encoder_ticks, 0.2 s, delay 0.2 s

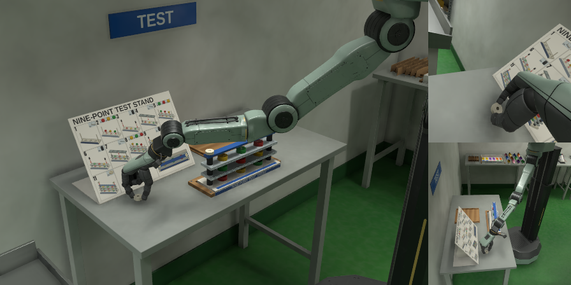R joints -30 46 42 -18 -55 32, 771 363 29, 0 0 -100, 100 8 0, 12, tips 19 35 149, 21 77 150, 9 53 76, -13 50 69. Torso joints 667. Base. Camera 25 1521 863, 34 -84 -43, -93 -38 0
1703,2573,2526,1838,1420,2408,12,19,35,149,21,77,150,9,53,76,-13,50,69,667,0,0,2048

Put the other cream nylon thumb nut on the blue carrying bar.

1703,2577,2508,1835,1432,2413,0,21,44,146,22,69,148,8,53,76,-13,52,67,708,0,0,2048
